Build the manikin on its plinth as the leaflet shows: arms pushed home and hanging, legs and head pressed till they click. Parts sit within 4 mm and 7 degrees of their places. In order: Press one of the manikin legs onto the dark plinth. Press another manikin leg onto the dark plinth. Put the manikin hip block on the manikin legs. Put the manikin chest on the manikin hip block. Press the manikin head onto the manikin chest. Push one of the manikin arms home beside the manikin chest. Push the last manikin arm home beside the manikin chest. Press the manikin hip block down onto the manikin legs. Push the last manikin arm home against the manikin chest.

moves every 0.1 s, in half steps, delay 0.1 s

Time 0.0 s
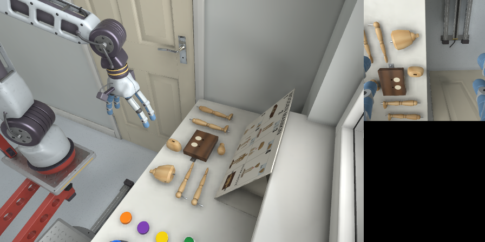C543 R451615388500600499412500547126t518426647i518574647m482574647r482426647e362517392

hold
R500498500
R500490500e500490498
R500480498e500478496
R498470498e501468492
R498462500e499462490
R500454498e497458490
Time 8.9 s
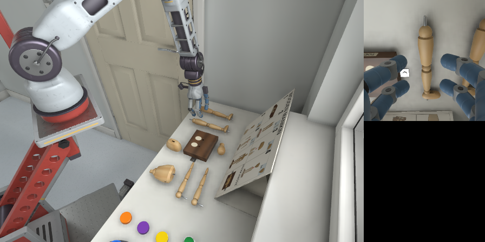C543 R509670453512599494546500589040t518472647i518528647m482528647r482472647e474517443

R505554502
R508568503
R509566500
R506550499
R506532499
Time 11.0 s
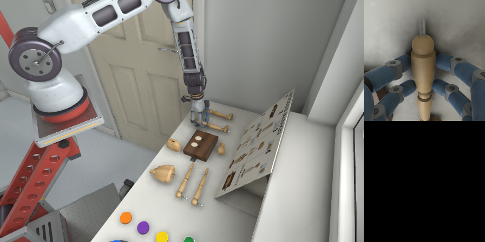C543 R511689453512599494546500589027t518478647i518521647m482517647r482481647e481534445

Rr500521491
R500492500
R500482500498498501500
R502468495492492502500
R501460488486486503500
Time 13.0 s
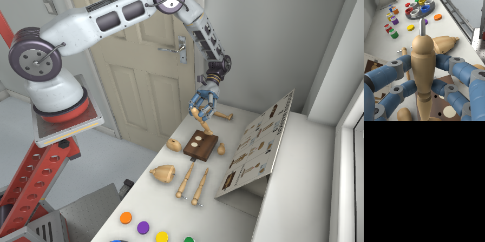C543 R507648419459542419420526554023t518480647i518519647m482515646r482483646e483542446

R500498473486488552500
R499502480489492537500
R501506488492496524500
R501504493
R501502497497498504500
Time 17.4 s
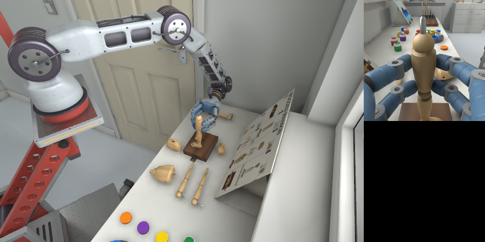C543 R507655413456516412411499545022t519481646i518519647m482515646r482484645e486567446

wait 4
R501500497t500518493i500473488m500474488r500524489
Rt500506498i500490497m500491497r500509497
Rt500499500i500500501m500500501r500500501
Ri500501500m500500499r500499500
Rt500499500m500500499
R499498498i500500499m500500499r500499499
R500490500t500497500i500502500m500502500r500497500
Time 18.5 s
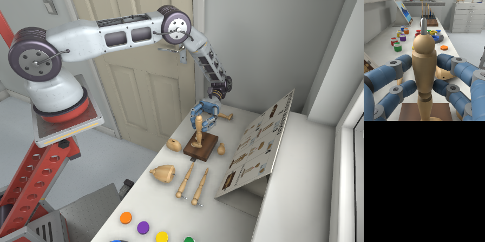C543 R507655413456516412411499545027t519479647i518522647m482518647r482482646e486566446

R502480504t500493500i500506499m500508500r500492500
R504466507t500494500i500506499m500510500
R504458509t500498500i500504500r500495501
R504462507i500501500m500503500
R503474505
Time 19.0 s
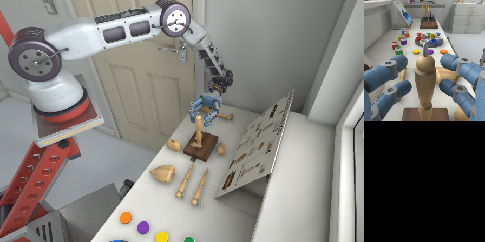C543 R508648414456516412411499545039t519472647i518528646m482527647r482474646e486560446

R502486504i500499500m500499500r500499500
hold
hold
R504498507504502494500t500498500i500501500m500501500r500498500
R507496514507504483500
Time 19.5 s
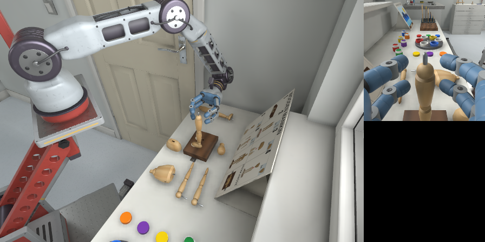C543 R508645415456516412411500545038t519473647i518527647m482527647r482473647e485557446

R510496524512508470500
R510500533518512460500
R512508541521518449500
R512514550522524442500
R511524557523528439500
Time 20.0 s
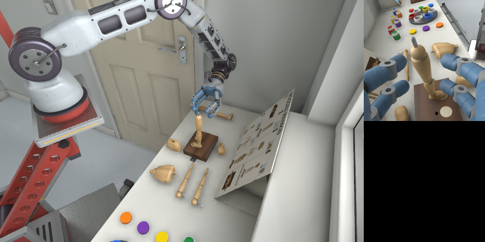C543 R511646424457544421421523556041t519471647i518528647m482528647r482471647e484546447

R509530563522532437500
R510536564521536438500
R509540572521538440500
R509542576522542442500
R510542578523544444500
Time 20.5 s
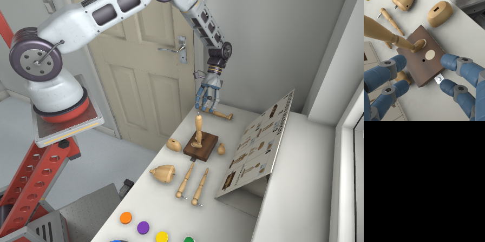C543 R514657443472579445464544582041t519471647i518528647m482528647r482471647e479534448

R511542580525548447500
R509544580526550449500
R511544575528552453500
R511542571529552456500
R507536559530546462500
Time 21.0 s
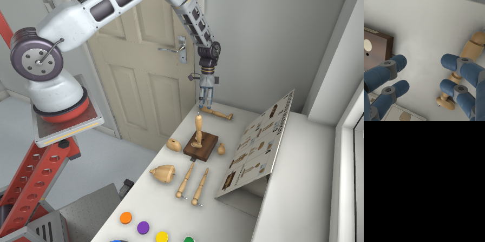C543 R518669465496596474524526593041t519471647i518528647m482528647r482471647e475529453

R504530547528540470500
R504522531521530480500
R503516519514518488500
R500508509508508494500
R499502503
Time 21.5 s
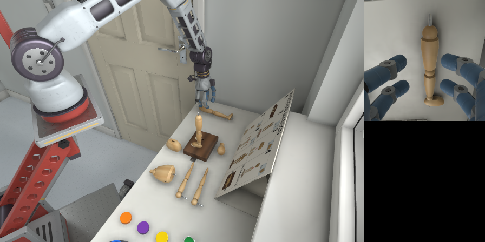C543 R519675475511599491552502585041t519471647i518528647m482528647r482471647e474529455

hold
hold
R502510504
R504522507
R505536506501500502500
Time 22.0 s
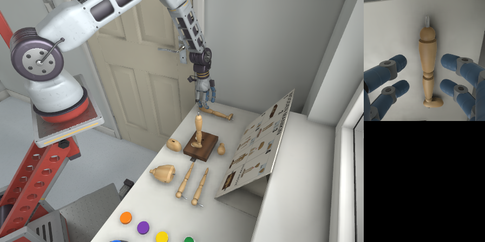C543 R519677476512599492553500585041t519471647i518528647m482528647r482471647e474530455

R506544504
R508544503
R504536500
R504524498
R502512499
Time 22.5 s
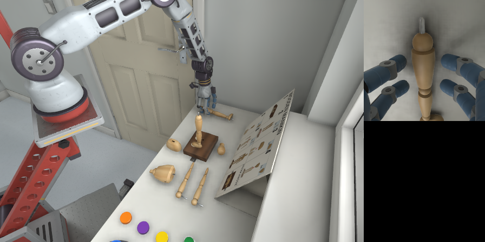C543 R521687476511599493553501585041t519471647i518528647m482528647r482471647e476540457

hold
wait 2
R498502501t500504500i500497500m500497500r500504500
R498504501t500505500i500495500m500495500r500505500
Rt500505500i500495500m500495500r500505500
Rt500505500i500495500m500495500r500505500
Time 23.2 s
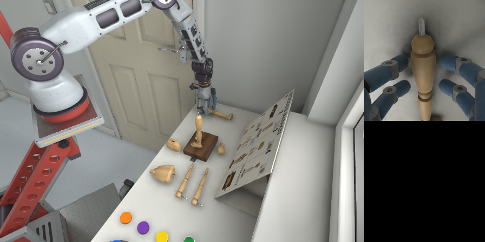C543 R520689476511599493553500585035t519475647i518526647m482526647r482474647e477542457

Rt500505500i500495500m500495500r500505500
Rt500505500i500495500m500495500r500505500
Rt499500500i500499500m500495500r500505500
Rm500495500r500505500
Rm500495500r500505500
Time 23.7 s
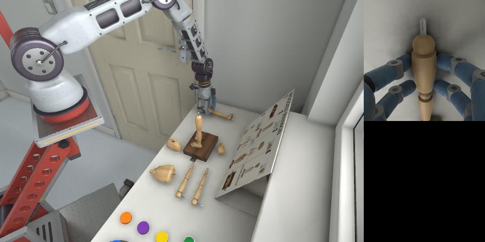C543 R520689476511599493553500585026t519479647i518522647m482519647r482481647e477542457

Rt500504499i500495499m500496499r500504499
Rt500510496i500486495m500489495r500512495
Rt500515494i500479492m500480491r500520491
Rt500516494i500478491m500478490r500522490
Rr500521491
hold
Ri500478491
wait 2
R500492500
R499480498500498500500
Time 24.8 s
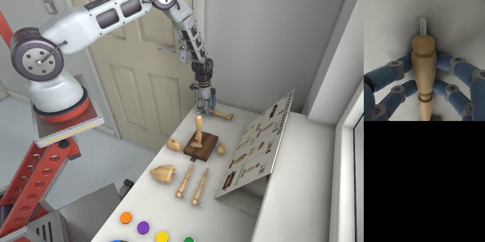C543 R520689476511599493553500585023t518481646i518520646m482517646r482484646e477542457

R500466491496492504500
R500458482489486510500
R498448470482476518500
R497442454478466527500
R495440437476456537500
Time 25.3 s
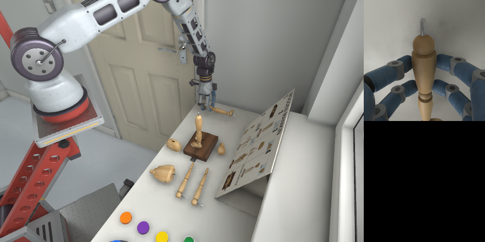C543 R520680472505599486543510590023t518481646i518520646m482517646r482484646e476535455

R492444426476450546500
R491444420479450551500
R492444417480452555500
R492444417483452555500
R492448417484454557500
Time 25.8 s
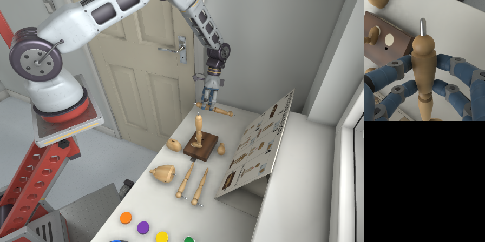C543 R518665454479592465497535594023t518481646i518520646m482517646r482484646e479533448

R493450419485456559500
R494454425486458561500
R492460435484460562500
R491470446481462561500
R491482460478466558500
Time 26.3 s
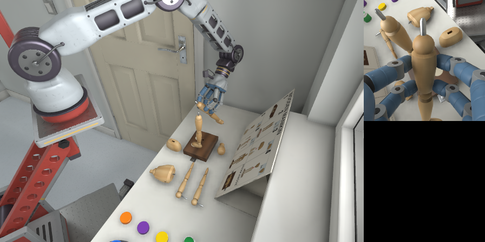C543 R515649431454563438438527574023t518481646i518520646m482517646r482484646e484540443

R491492469474468555500
R492502479475472548500
R493508490478478540500
R496508496481486530500
R496508497487490518500
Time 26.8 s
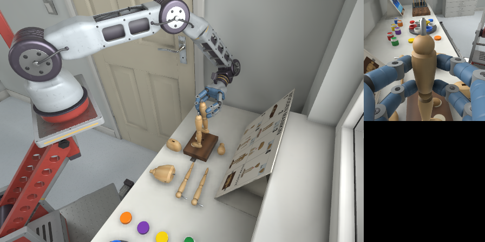C543 R512646423452525416414504551023t518481646i518520646m482517646r482484646e485560447

R496504497493494508500
hold
hold
hold
R502506499
R504512498
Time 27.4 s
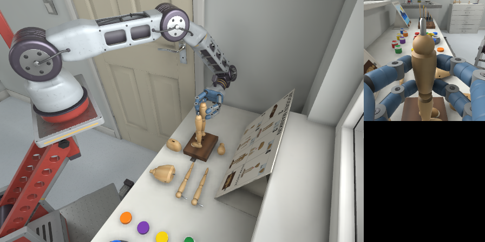C543 R512647422454516413412499547023t518481646i518520646m482517646r482484646e485565449

R503514496498498501500
R501512497
hold
hold
hold
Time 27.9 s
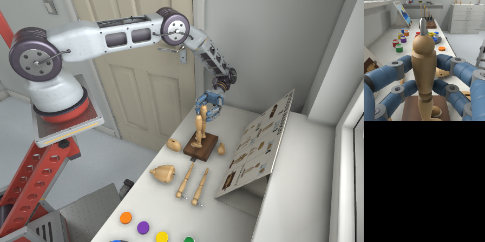C543 R512650422454515412411499546023t518481646i518520646m482517646r482484646e485569449

R500502500
hold
R502506499
R502508499
R500510500
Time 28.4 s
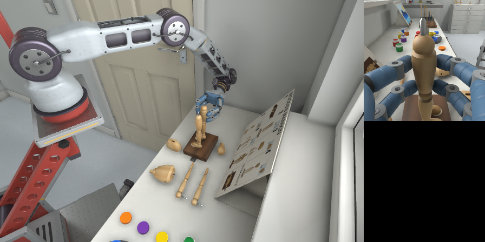C543 R512651422455515412411499546023t518481646i518520646m482517646r482484646e485569449

R500510500
R500512500
R500512500
R500510500
R500510500
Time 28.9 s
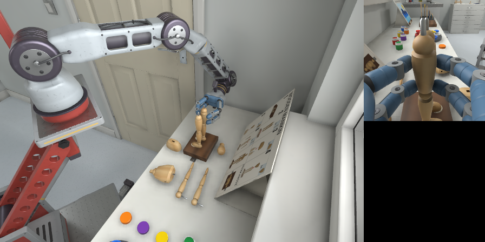C543 R512654422454515412411499546023t518481646i518520646m482517646r482484646e485573448

R500508500
hold
R500502500
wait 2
R500504500t500521491i500469485m500471485r500528485
R500506500t500523490i500467483m500468484r500531484
R500510500i500466483m500468483r500531483
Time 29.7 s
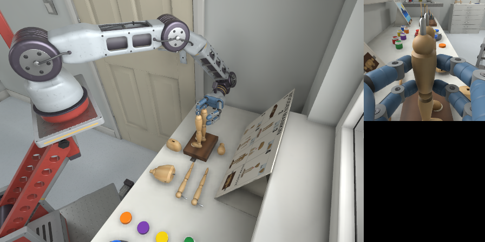C543 R512655422454515412411499546022t518481646i518520646m482516646r482484646e484574448

R500512500
R500514500
R502514499
R502518499i500467484r500531483
R502520499
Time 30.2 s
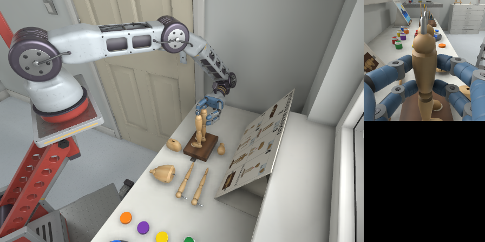C543 R512655422454514412411500546022t518482646i518520646m482517646r482485646e484576448

R500500500
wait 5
R502500499t500514494i500479491m500480491r500520491
Rt500502499i500496499m500496499r500504499
Rt500499500i500500501m500501500r500499500
Ri500499500
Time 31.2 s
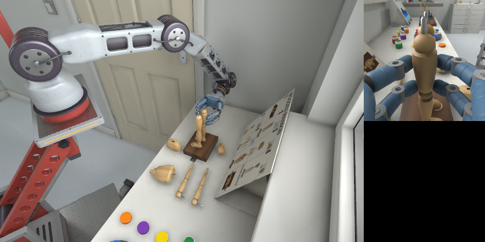C543 R512655422454515412411500546025t518481646i518521646m482518646r482484646e484575449

Rt500499500i500500499r500499500
R499498498t500499500i500500499m500500499
R500490500t500496500i500503500m500503500r500496500
R502480504t500494500i500506500m500508500r500491500
R506466508i500506500m500509500
R505456511i500503500m500506500r500494500
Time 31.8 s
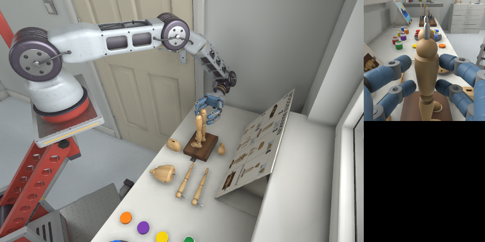C543 R512653422455515412411499546034t518476646i518526647m482523646r482479646e484573449

R504462507i500499500m500502500
R503474505m500499500
R502488504500500500500
hold
hold
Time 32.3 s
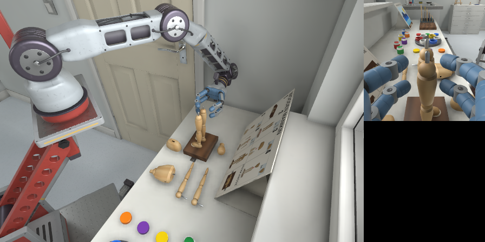C543 R514645424455515412411499546038t518473646i518527646m482528646r482474646e484566449

hold
R500494500504504494500t500495500i500504500m500504500r500496500
R503488501510508488500t500493500i500506500m500506500r500493500
R504480504517512480500i500506500
R504476507521518471500
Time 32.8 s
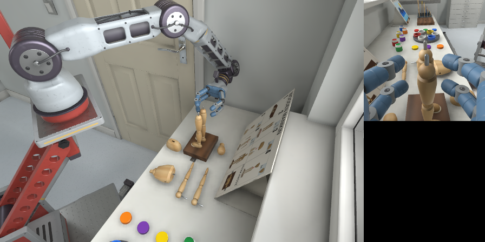C543 R514644424453520414412502548045t518469646i518530646m482530646r482470646e485562449

R501466506525526461500
R499460503527532455500
R488456495525538452500
R478458487521544449500
R461462479518548451500
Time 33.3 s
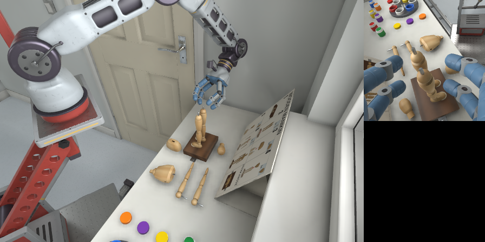C543 R512635425448559438435520573051t518467646i518533646m482533646r482467646e483534440

R449472474516550452500
R440494474515554454500
R436516479515556459500
R436544485516554461500
R439566490517552462500
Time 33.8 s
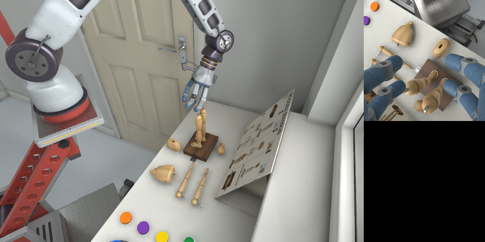C543 R498634420458587472488525596051t518467646i518533646m482533646r482467646e472503424

R445586494515548463500
R452598493512546465500
R454602494510542466500
R457600490506538468500
R462586490504532471500
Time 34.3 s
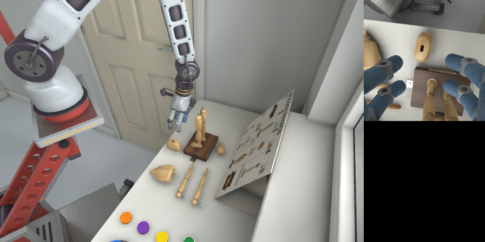C543 R484660419483598496536510593051t518467646i518533646m482533646r482467646e473503417

R470572490501526475500
R479550493500518482500
R487532497501510488500
R495516498501504493500
hold
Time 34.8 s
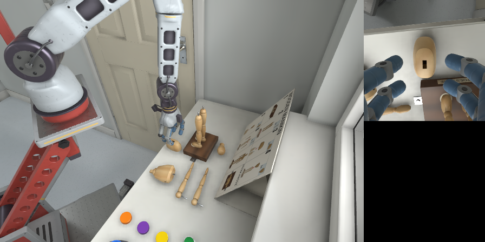C543 R478675417499600499553501585051t518467646i518533646m482533646r482467646e481516418

hold
hold
R501510502
R501524502
R501538502
R501546502
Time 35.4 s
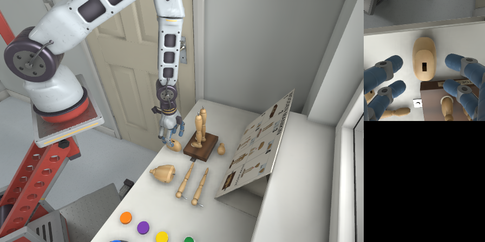C543 R478677417500600499553501585051t518467646i518533646m482533646r482467646e483519418

R501544502
R500534500
R500522500
R500512500
hold
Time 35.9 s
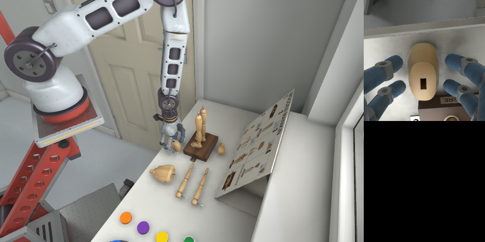C543 R478687418500600499553501585051t518467646i518533646m482533646r482467646e487529419

hold
hold
R502502499t500503500i500497500m500497500r500503500
R501504497t500504500i500495500m500495500r500505500
Rt500504500
R500502500t500504500i500495500m500495500r500505500
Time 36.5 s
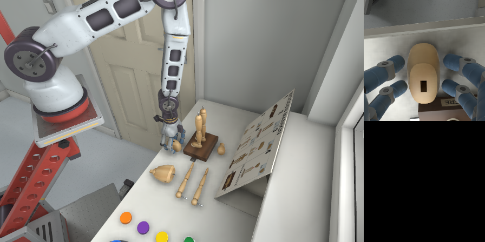C543 R478688417500600500553501585045t518470646i518530646m482530646r482470646e488530419

Rt500504500i500495500m500495500r500505500
Rt500504500i500495500m500495500
Rt500504500i500495500m500496500r500504500
Rt500501500i500499500m500499500r500505500
Rt500503500i500495499m500495499r500505499
Rt500508498i500487496m500487496r500512496
Rt500514496i500479493m500479493r500520493
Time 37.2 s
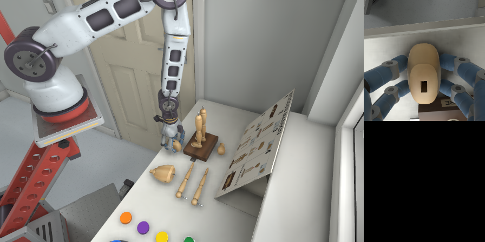C543 R478688417500600500553500585033t518475647i518524647m482524646r482476646e488531419

Rt500515495i500478492m500478492r500521492
Rt500514495
Rm500480493
R500498500r500520493
R500490500
R502482499500502500500
R505466502501510502500
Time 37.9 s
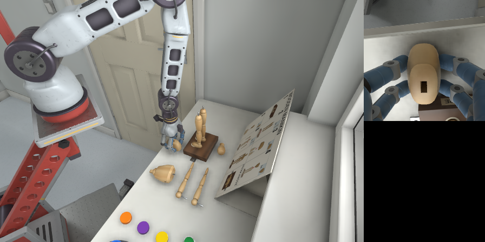C543 R478687417500600500553500585032t518476646i518523646m482523646r482476646e488530419

R508456507500518504500
R509456509500522504500
R509462509500524504500
R508464507498524505500
R511464508497524504500
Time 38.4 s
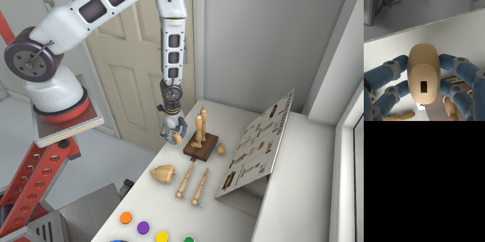C543 R480676419496600500568503574031t518476646i518523646m482523646r482476646e483519419

R512458510497530504500
R513446512498542505500
R517438512497550504500
R520428508496558502500
R521412503496570500500
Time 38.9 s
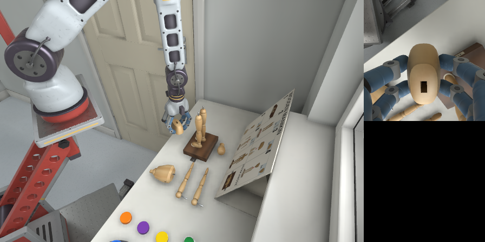C543 R484662422493600499590507544031t518476646i518523646m482523646r482476646e476507419

R524400495496578497500
R529400486497580495500
R532408479499576494500
R534420479499566494500
R530436480499552494500
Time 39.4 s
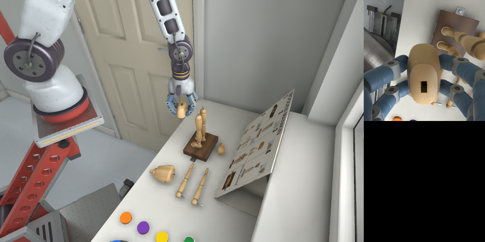C543 R492637419497600501597503475031t518476646i518523646m482523646r482476646e459487413

R522456487500534496500
R514474493499520498500
R507490496
R502498499500502500500
hold
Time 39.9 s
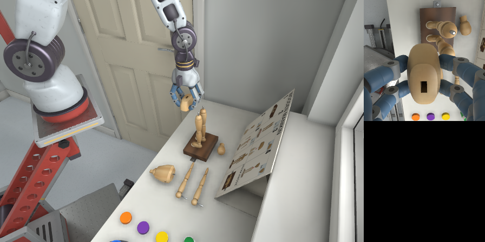C543 R497628416500600500588500453031t518476646i518523646m482523646r482476646e452481410

hold
R507502501
R516504501
R528508502
R537510502
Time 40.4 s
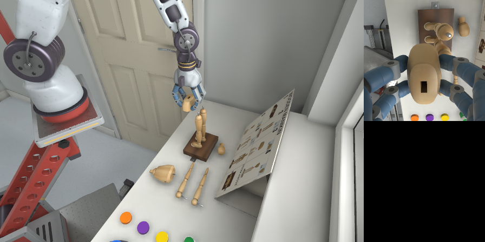C543 R499629416500600501588500453031t518476646i518523646m482523646r482476646e453482410

R541510502
R538510501501500502500
R531508500
R521506501
R509502500
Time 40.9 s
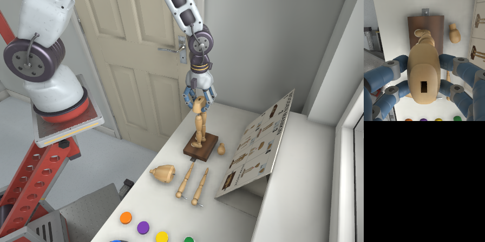C543 R508631416499600501588501453031t518476646i518523646m482523646r482476646e460487410

hold
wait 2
R500500500
R500502500
R500504500
R500508500
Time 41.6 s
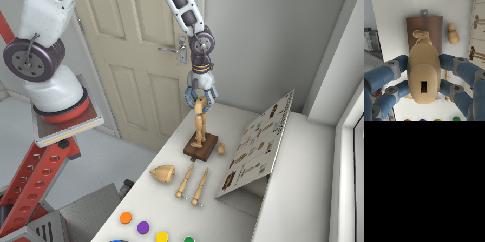C543 R509632416499600501588501453031t518476646i518523646m482523646r482476646e460487410

R500510500
R500510500
R500510500
R500510500
R500512500
